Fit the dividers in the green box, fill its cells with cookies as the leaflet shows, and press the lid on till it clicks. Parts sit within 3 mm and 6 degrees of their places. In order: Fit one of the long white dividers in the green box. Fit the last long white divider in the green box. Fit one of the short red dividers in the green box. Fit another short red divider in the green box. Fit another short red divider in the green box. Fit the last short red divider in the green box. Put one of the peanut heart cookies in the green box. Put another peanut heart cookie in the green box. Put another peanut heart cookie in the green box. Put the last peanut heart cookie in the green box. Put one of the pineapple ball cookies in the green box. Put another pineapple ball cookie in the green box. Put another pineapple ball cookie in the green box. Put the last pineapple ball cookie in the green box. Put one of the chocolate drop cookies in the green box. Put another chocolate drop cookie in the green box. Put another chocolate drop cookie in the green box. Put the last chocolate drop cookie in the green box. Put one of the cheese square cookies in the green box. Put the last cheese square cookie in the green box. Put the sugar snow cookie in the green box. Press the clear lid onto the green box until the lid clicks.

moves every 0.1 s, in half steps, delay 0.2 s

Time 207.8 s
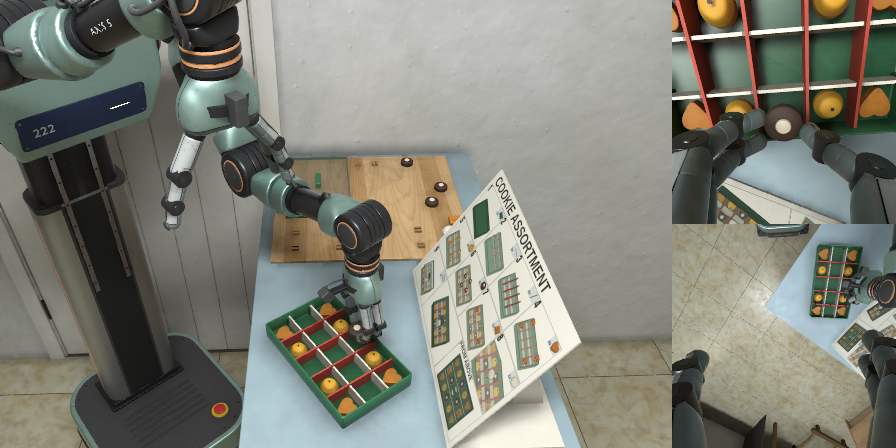C539 R471599388500600500575500567126t500425646i512574647m488574647e403568421 L511708434500600500452500588028t500522646i512477647m488478646e459660493

L498512500i500501499
Lt500499500i500501500
Lt500501500i500499500m500499500
Lt500503500i500498500m500497500
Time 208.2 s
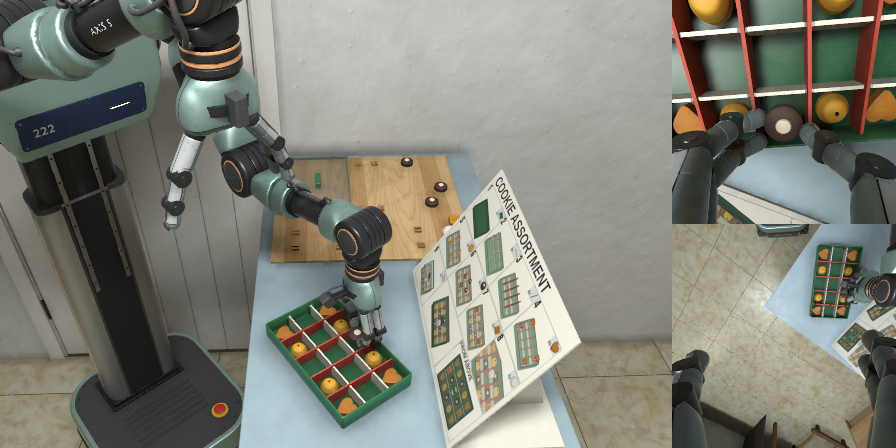C539 R471599388500600500575500567126t500425646i512574647m488574647e403568421 L512712434500600500452500588028t500522646i512477647m488478646e459661494

Lt500504500i500496500m500496500
Lt500507500i500495500m500494500
Lt500509500i500492500m500492500
Li500494500
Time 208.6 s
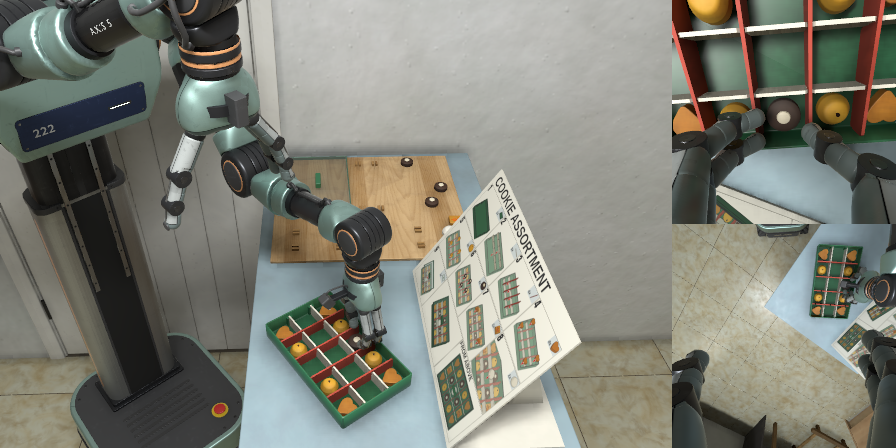C539 R471599388500600500575500567126t500425646i512574647m488574647e403568421 L511712434500600500452500588034t500525646i512474647m488475646e459661494

hold
hold
hold
hold
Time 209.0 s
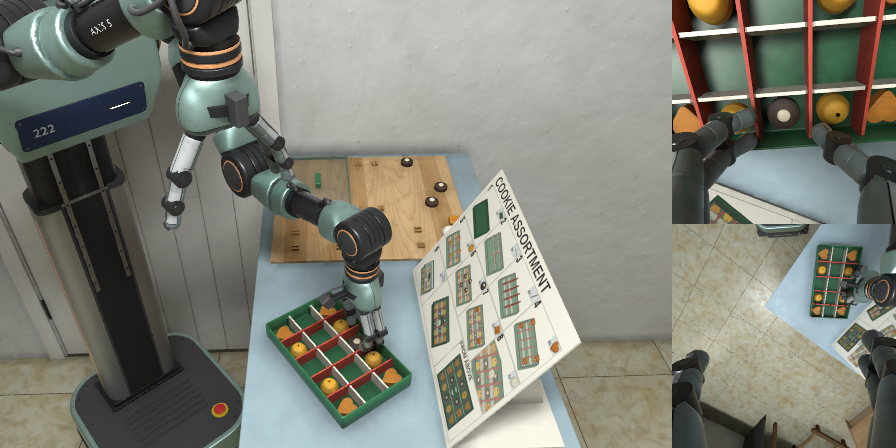C539 R471599388500600500575500567126t500425646i512574647m488574647e403568421 L511712434500600500452500588049t500533646i512468647m488468646e459661494

R492496502 L498494502
R492482502e500488498 L498480502e502480498
R492466502e502470498 L498464502e502464498
R492458504e502460498 L496456500e502454498
R492468504e502470498 L496466502e502462498
R492482504 L496480502e502476498
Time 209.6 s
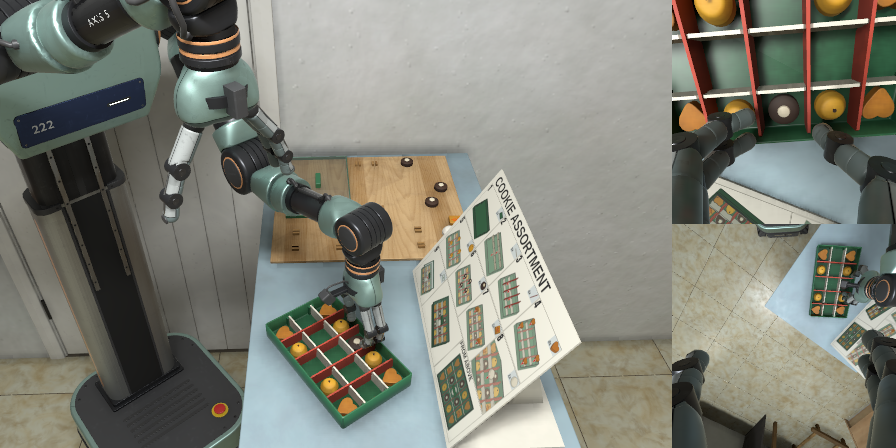C539 R471594388500600500575500567126t500425646i512574647m488574647e403563421 L512706434500600500452500588049t500533646i512468647m488468646e458655494

Re502498498
L498498500
hold
hold
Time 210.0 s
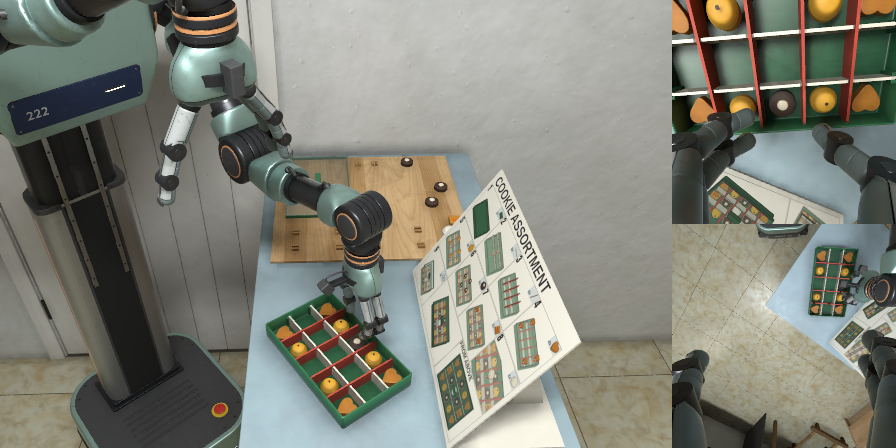C539 R471592389500600500575500567126t500425646i512574647m488574647e403561421 L511704434500600500452500588049t500533646i512468647m488468646e458653494

L505496524t500496499i500503499m500502500
R492498504 L515498551i500502499m500501500
L528498581t500495499i500504500m500503500
L535498600500502500500t500499500i500500501m500501500
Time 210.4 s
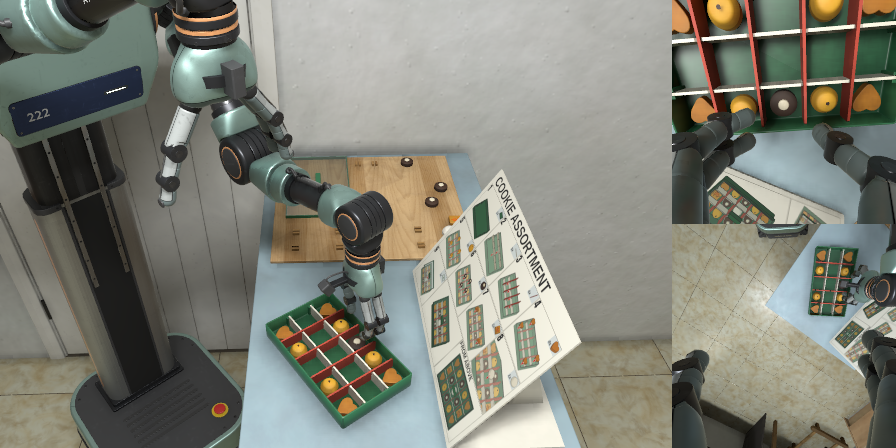C539 R471591388500600500575500567126t500425646i512574647m488574647e403560421 L513704439500600500452500588045t500531645i512469646m488469646e459655497

L539498608t500496500i500503500m500503500
L539500610t500501500i500501500m500502500
L539500610
L537498608
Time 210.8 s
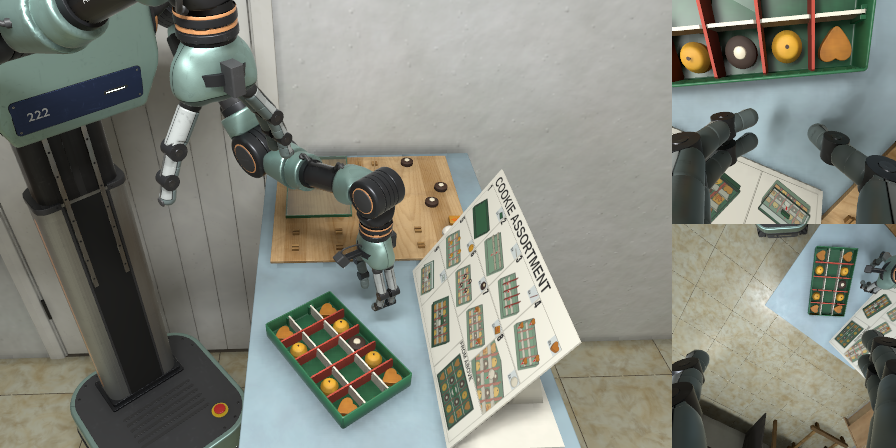C539 R471591389500600500575500567126t500425646i512574647m488574647e403561421 L520704457500600500453500588040t500528645i512471647m488470646e465659515

L537498608500502500500
L537498610
L537498608
L539498610
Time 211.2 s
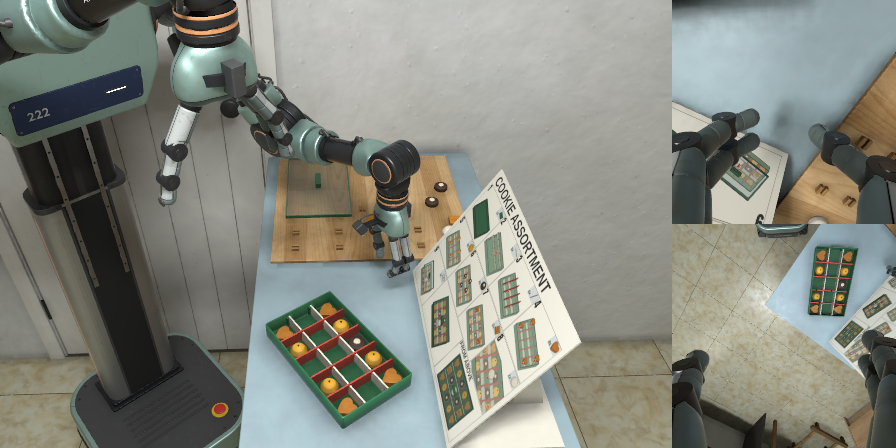C539 R471591389500600500575500567126t500425646i512574647m488574647e403561421 L530705482500600500454500589042t500530645i512471647m488471646e472657536

L539498612
L537498610
L537498610500502500500
L537498608
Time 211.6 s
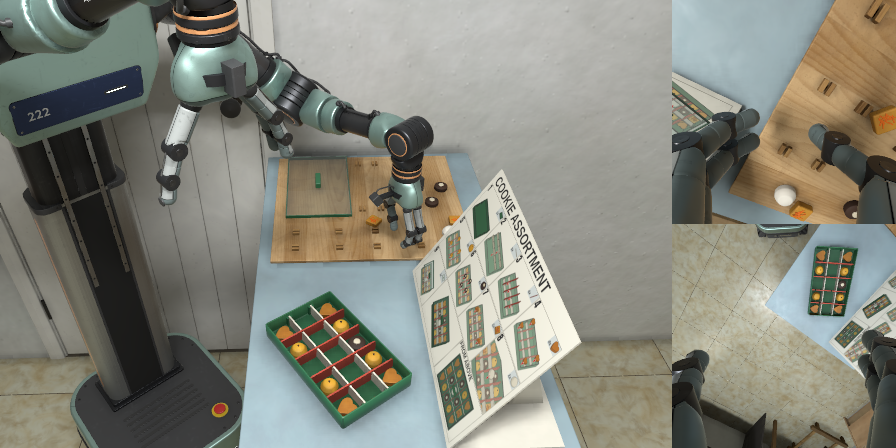C539 R471591389500600500575500567126t500425646i512574647m488574647e403561421 L539705505500600500454500589042t500530645i512471647m488471646e477648556

L537498610
L535498608
L533498613
L529498611
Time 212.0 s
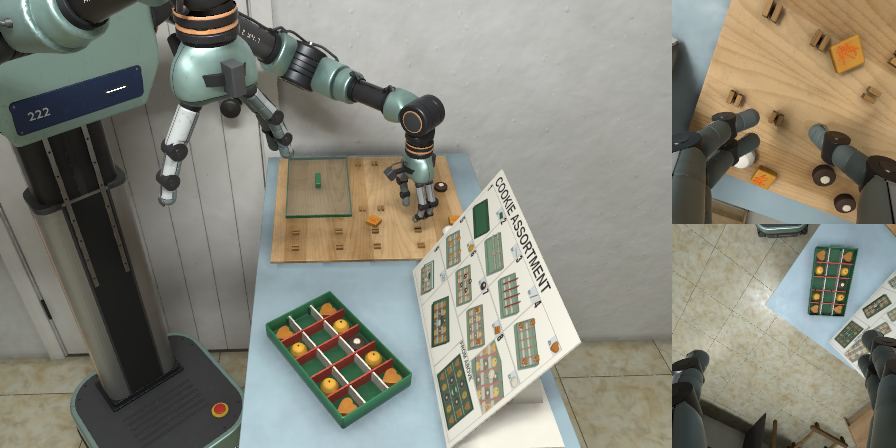C539 R471591389500600500575500567126t500425646i512574647m488574647e403561421 L546705524500600500454500589042t500530645i512471647m488471646e481635571

L527498611500502500500
L526498613
L522498613
L518498613
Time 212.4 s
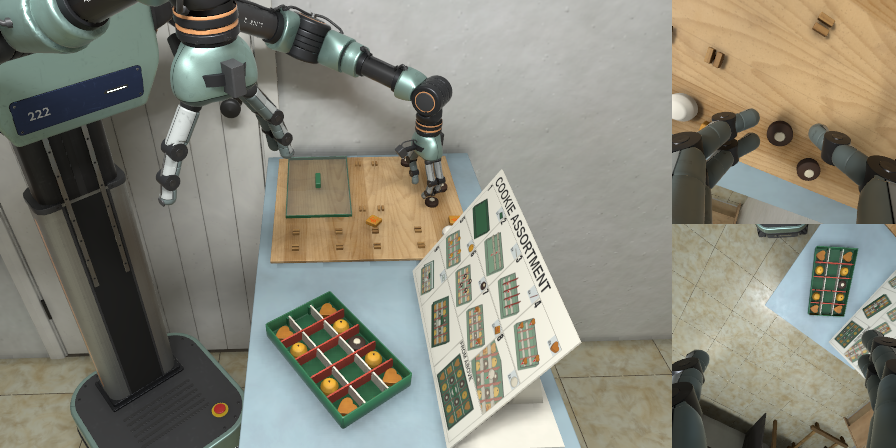C539 R471591389500600500575500567126t500425646i512574647m488574647e403561421 L553705547500600500455500589042t500530645i512471647m488471646e482625578

L514496615
L511496612
L508496590
L505498566
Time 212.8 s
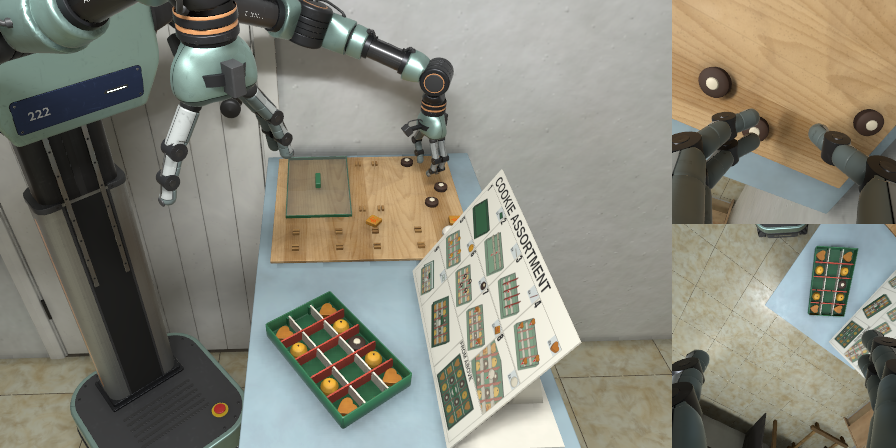C539 R471591389500600500575500567126t500425646i512574647m488574647e403561421 L558705571500600500455500589042t500530645i512471647m488471646e483620580

L500498532
hold
hold
hold
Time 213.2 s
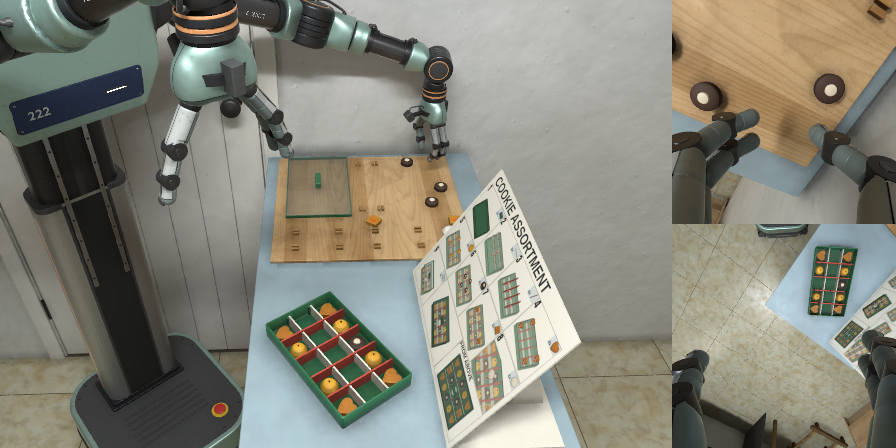C539 R471591389500600500575500567126t500425646i512574647m488574647e403561421 L559706582499600500455500589042t500530645i512471647m488471646e484620579

hold
hold
L494496500
L492494498500502500500
hold
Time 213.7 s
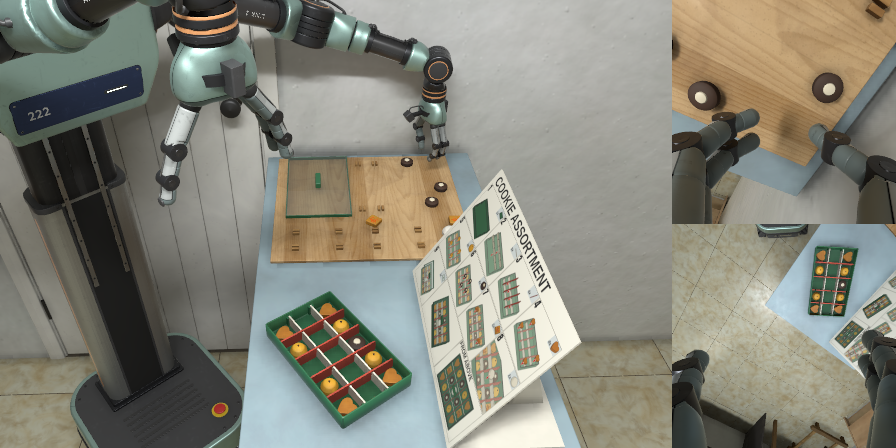C539 R471591389500600500575500567126t500425646i512574647m488574647e403561421 L559706582500600500455500589042t500530645i512471647m488471646e484620579

hold
hold
B500500499
B498502489
B495505472
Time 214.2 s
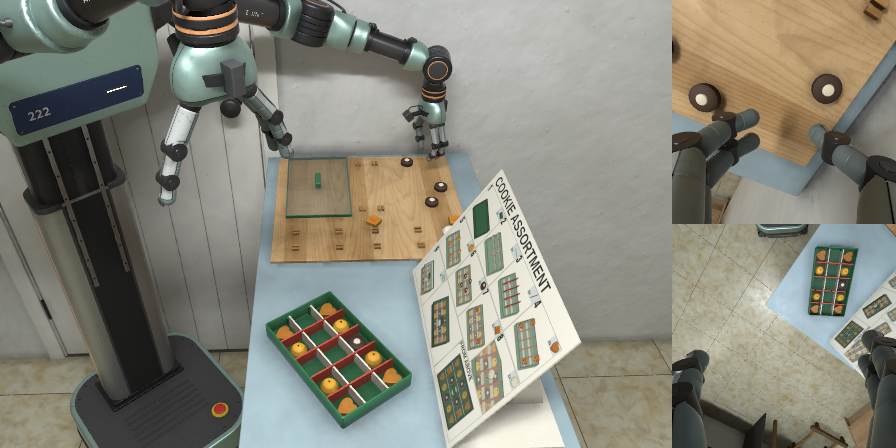C539 R471591388500600500575500567126t500425646i512574647m488574647e403561421 L559705582499600500456500590042t500530645i512471647m488471646e484620580

B493508457
B493508455
B495507464
B497503483
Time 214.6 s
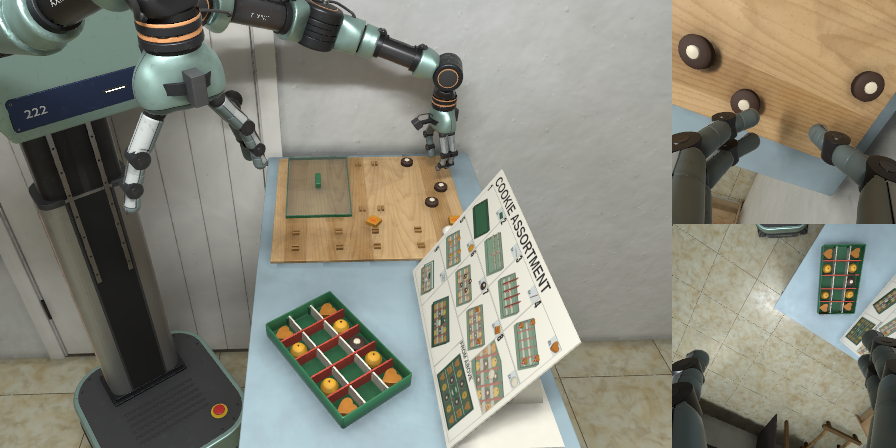C539 R459591382500600500581500559126t500425646i512574647m488574647e395561422 L566705566499600500465500594042t500530645i512471647m488471646e491620571

hold
hold
hold
L494496501
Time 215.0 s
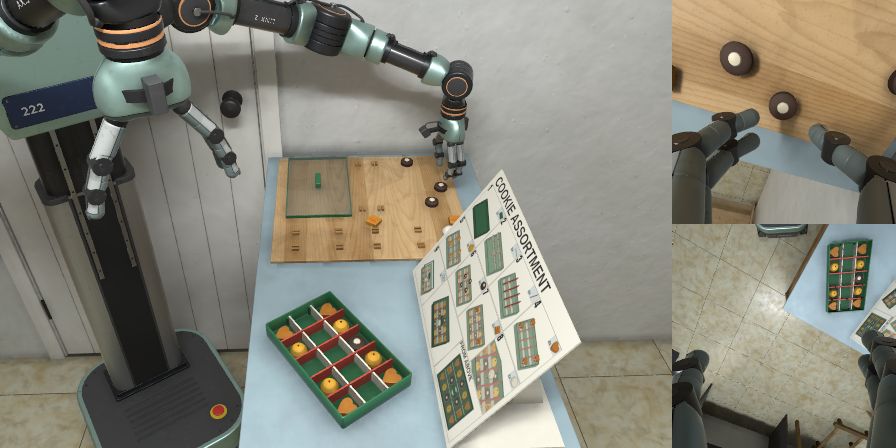C539 R455591381500600500583500556126t500425646i512574647m488574647e392561422 L568706561499600500468500595042t500530645i512471647m488471646e493620568

L496504501
L496514501
L496524499
L496528499
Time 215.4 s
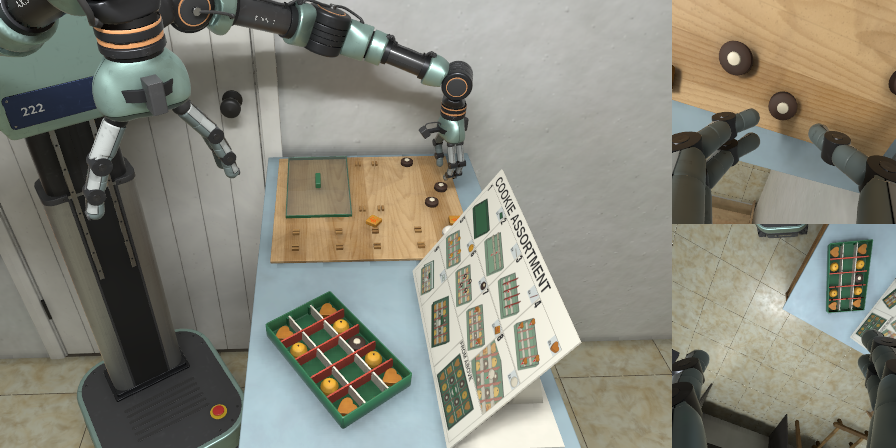C539 R455591381500600500583500556126t500425646i512574647m488574647e392561422 L568708561499600500468500595042t500530645i512471647m488471646e493622567

L496532499500500498500
L496534501
L496528501
L496518499
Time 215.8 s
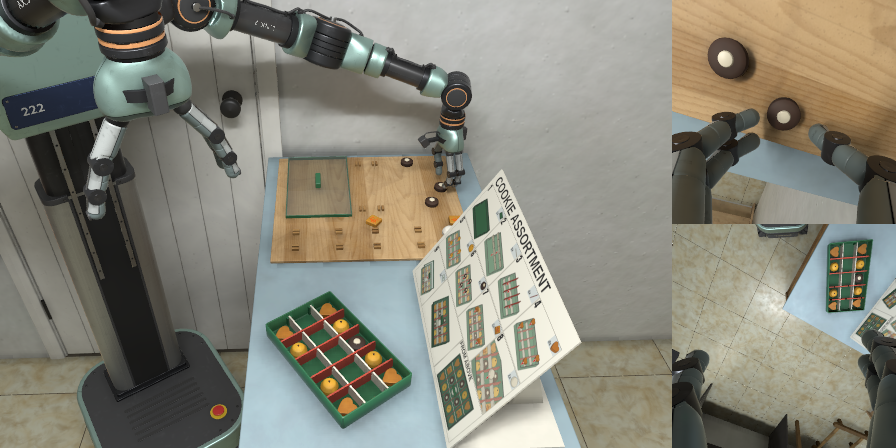C539 R455591381500600500583500556126t500425646i512574647m488574647e392561422 L568714561500600500468500595042t500530645i512471647m488471646e493627562

L496508499
hold
L494496501
Lt500497500i500504500m500504500
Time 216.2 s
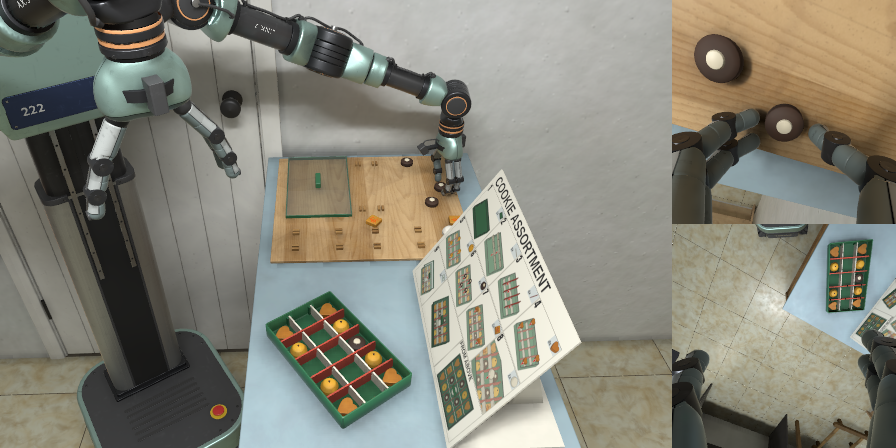C539 R455591381500600500583500556126t500425646i512574647m488574647e392561422 L568717561500600500468500595042t500530645i512471647m488471646e494629558

Lt500496500i500505500
Lt500496500i500505500m500504500
Lt500496500i500505500m500504500
Lt500496500m500504500
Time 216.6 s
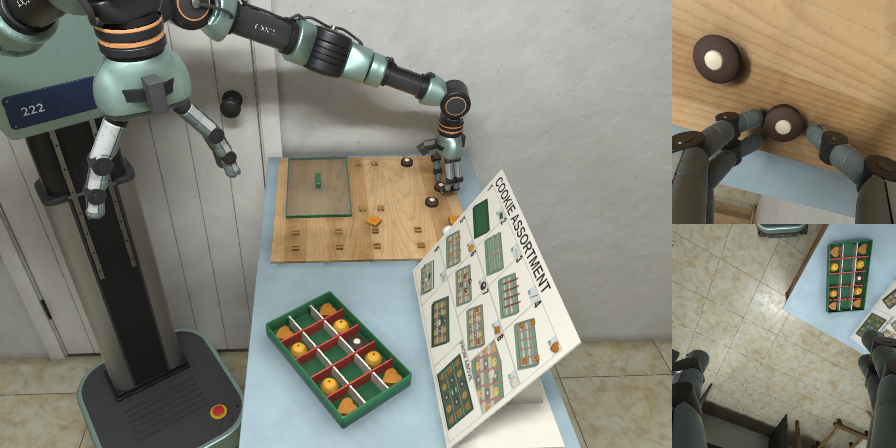C539 R455591381500600500583500556126t500425646i512574647m488574647e392561422 L568717561500600500468500595034t500527645i512475647m488475646e494629559

Lt500498500m500502500
Lt500498500m500502500
Li500502500
Lt500497499i500503499m500502499
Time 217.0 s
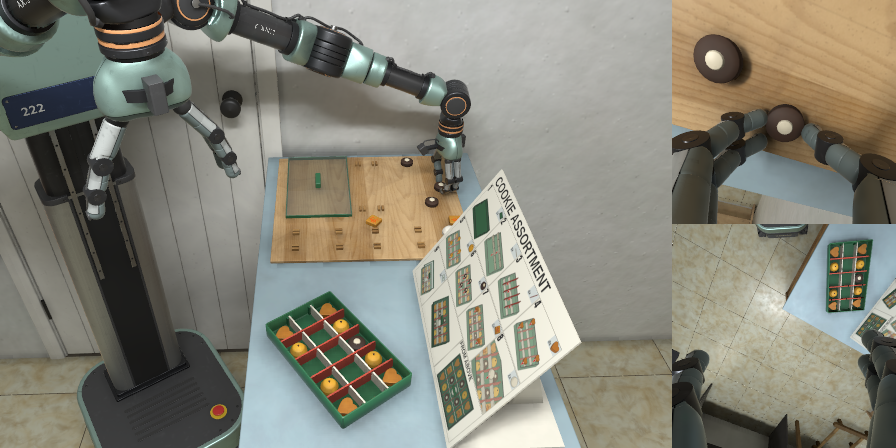C539 R455591381500600500583500556126t500425646i512574647m488574647e392561422 L568717561500600500468500595028t500524645i512478647m488479646e494629559

Lt500497499
Lt500496499i500504499m500502500
hold
hold
L496474501i500505499m500501500
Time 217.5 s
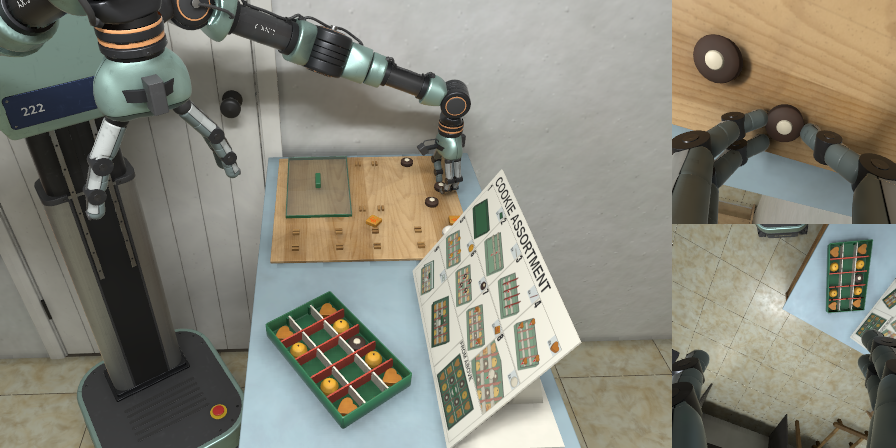C539 R455591381500600500583500556126t500425646i512574647m488574647e392561422 L568717561500600500468500595026t500522645i512478647m488480646e494629559

L495454497
L487444482
L472450460
L457462433
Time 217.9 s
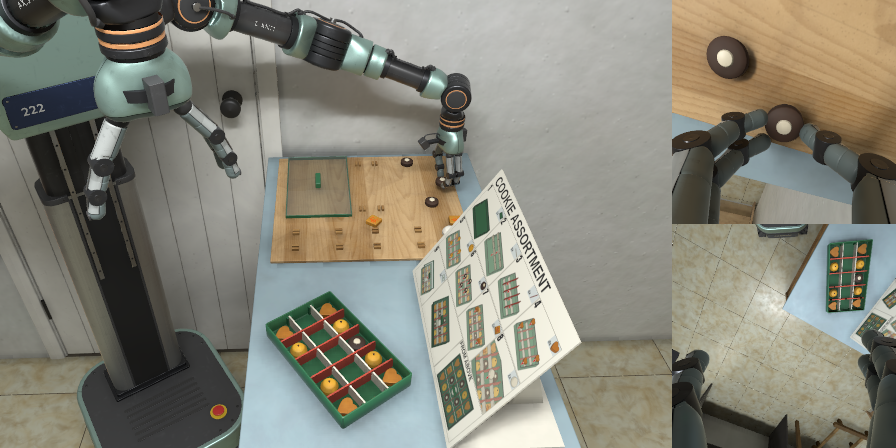C539 R455591381500600500583500556126t500425646i512574647m488574647e392561422 L567709558500600500468500595025t500522645i512479647m488481646e492624566

L447476412
L442488403
L443492401498498500500t500498500
L443496401
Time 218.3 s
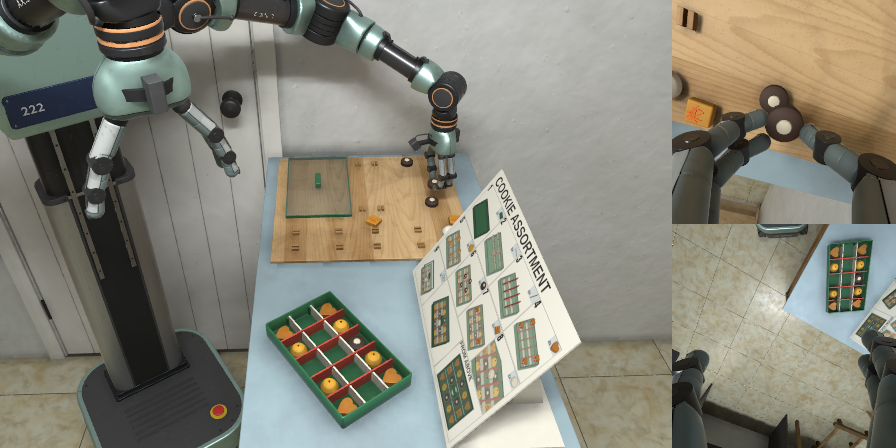C539 R455591381500600500583500556126t500425646i512574647m488574647e392561422 L558706543500600501468500595025t500522645i512479647m488481646e492613574

L444496404i500504499
L443496401i500503499
L444496402500498500500t500498499m500499500
L443496399
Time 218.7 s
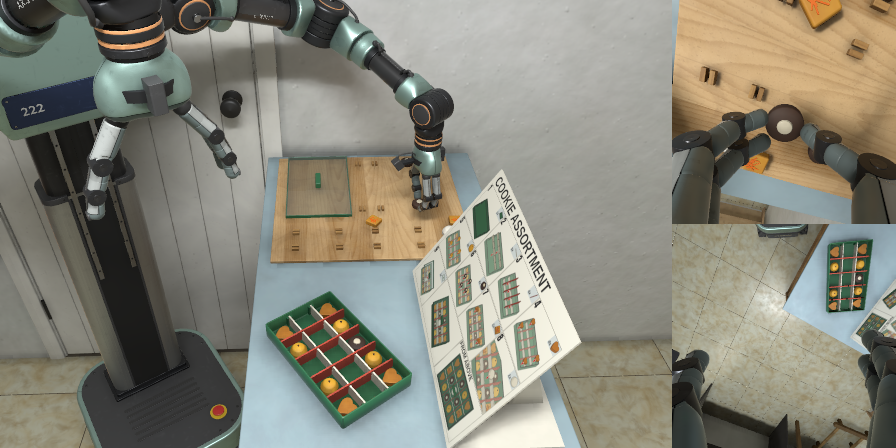C539 R455591381500600500583500556126t500425646i512574647m488574647e392561422 L547706523500600500467500595026t500523645i512479647m488481646e491619572

L443496401t500499500i500502500
L446498402i500503499
L446498402t500497499i500504499m500501500
L443498401
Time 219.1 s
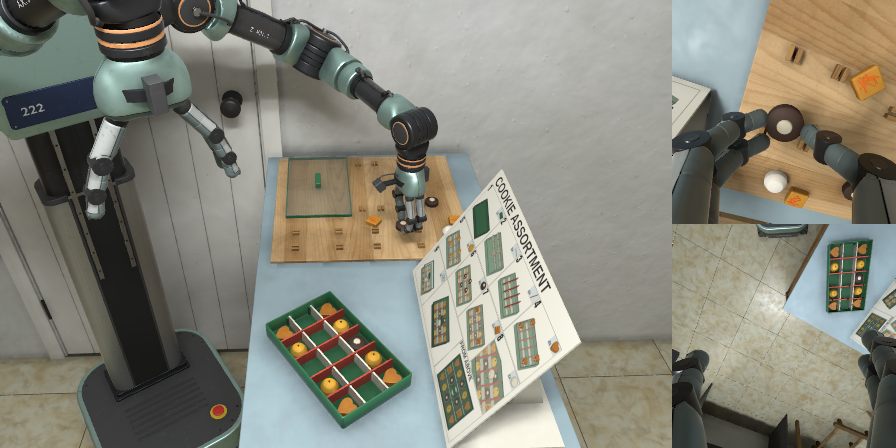C539 R455591381500600500583500556126t500425646i512574647m488574647e392561422 L535705499500600500466500594027t500523646i512479647m488480646e486637563

L444496402
L443498401500498500500
L446498402t500498500
L443498401
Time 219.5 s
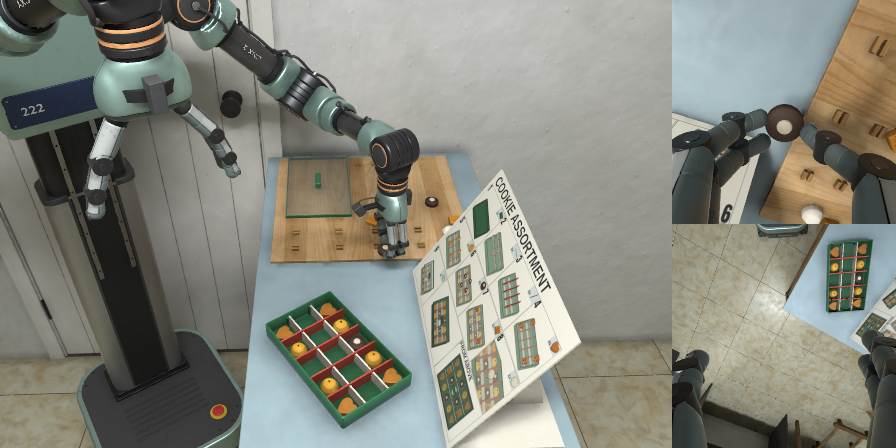C539 R455591381500600500583500556126t500425646i512574647m488574647e392561422 L525705481500600500466500594025t500523645i512479647m488481646e478653546

L443496401m500499500
L444496402i500503499
L446498404t500498499
L443498401500498500500t500499499m500499500
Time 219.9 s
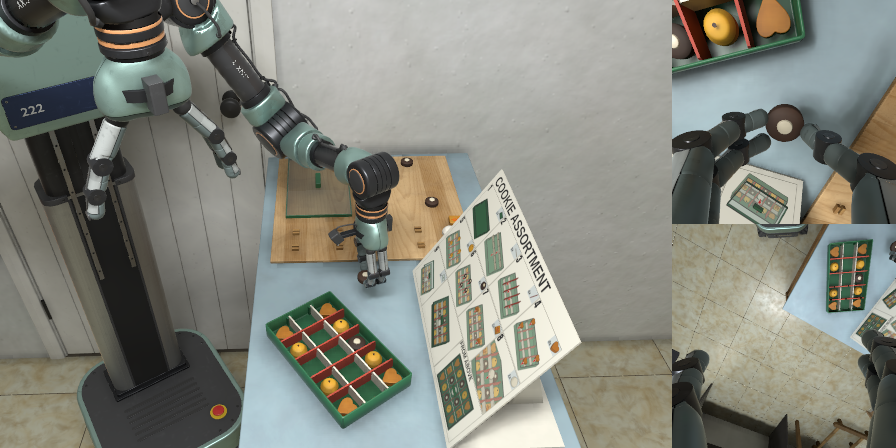C539 R455591381500600500583500556126t500425646i512574647m488574647e392561422 L514705461500600500466500594026t500523646i512479647m488481646e468661524

L443498399t500499500i500502500
L443498401t500498499i500503499
L443498401t500496499i500504499m500502500
L446500404
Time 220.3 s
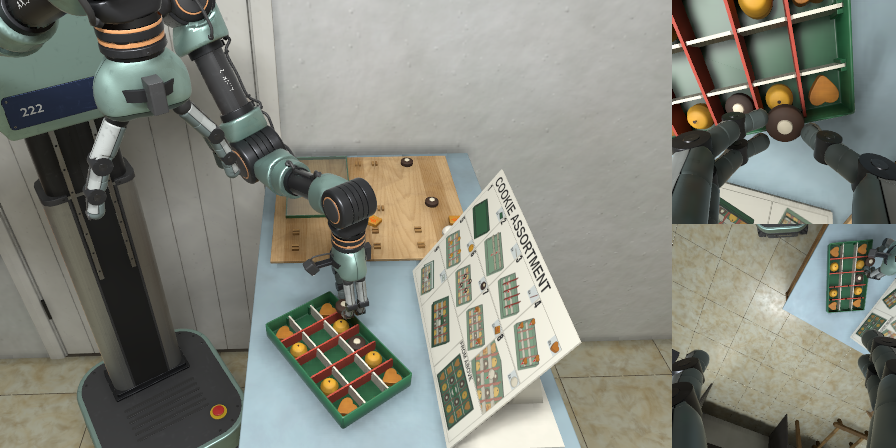C539 R455591381500600500583500556126t500425646i512574647m488574647e393561422 L503705440499600501465499594027t500523645i512479647m488480646e457662504

L449502408t500496499i500505499
L459508428
L471512452498498498500t500497499i500504499
L484510479t500498500i500503499m500499500
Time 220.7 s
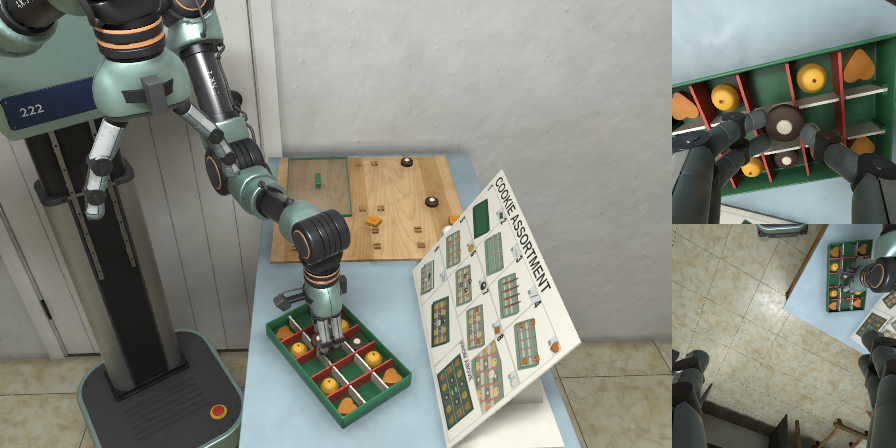C539 R455591380500600500583500556126t500425646i512574647m488574647e393561422 L492707421500600501465499594025t500522645i512479647m488482646e450657488

Lt500499500m500498500
hold
L498498502t500499500i500502500
L498500500
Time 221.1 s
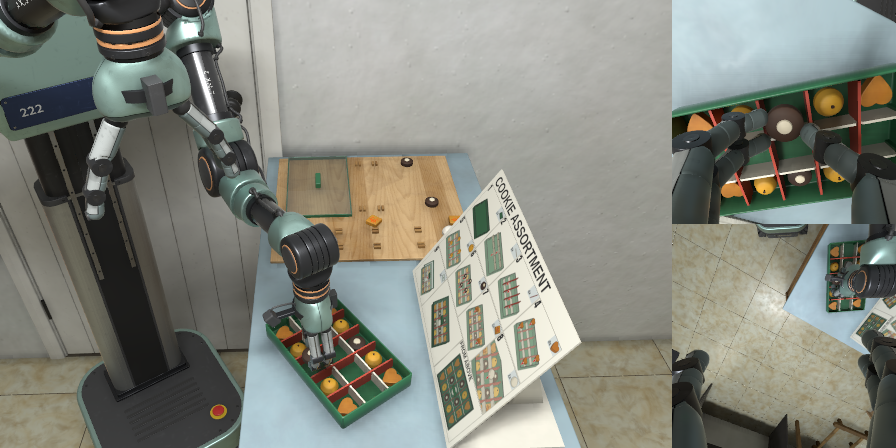C539 R455591381500600500583500556126t500425646i512574647m488574647e392561422 L491708419500600500464500593026t500523645i512479647m488481646e448656487

L498508500
L498516502
L499518504
L498512502
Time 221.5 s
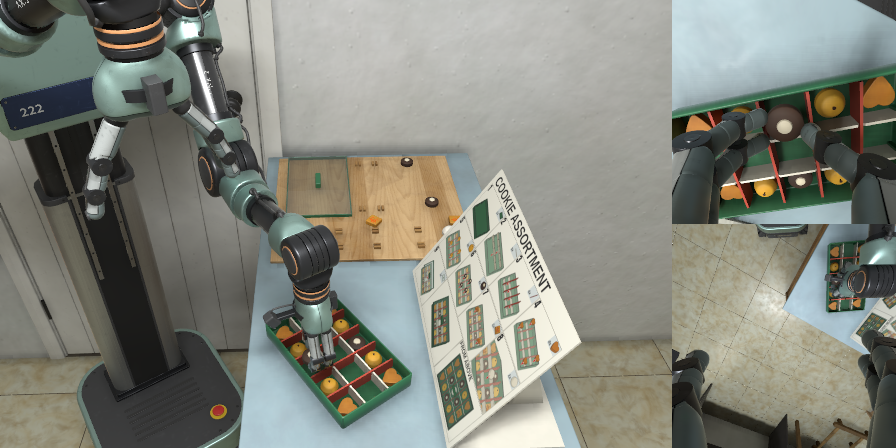C539 R455591380500600500583500556126t500425646i512574647m488574647e392561422 L491711419500600500464500593027t500523646i512478647m488480646e449656487

Lt500499500i500501500
L498500500t500501500i500499500m500499500
Lt500502500i500498500m500497500
Lt500504500i500496500m500496500
